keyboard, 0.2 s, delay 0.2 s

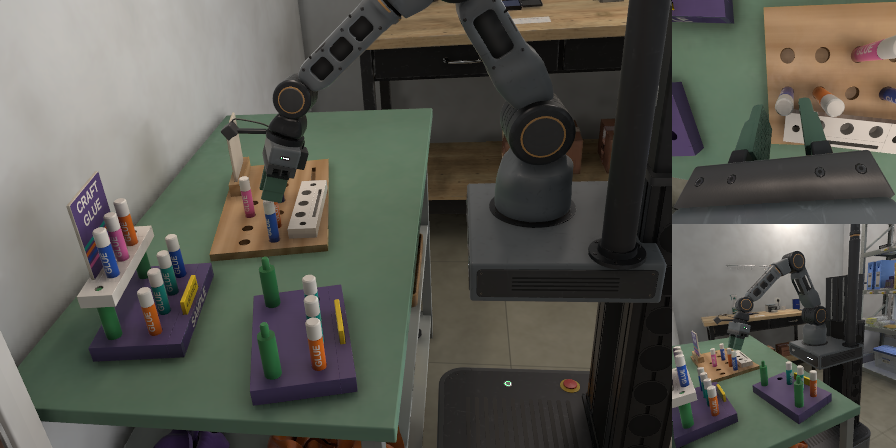R -178 554 1124, -36 93 -6, -17 0 99, 33. Base. Camera 678, -5 49 87, 100 10 0

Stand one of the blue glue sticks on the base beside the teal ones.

> a4 f17
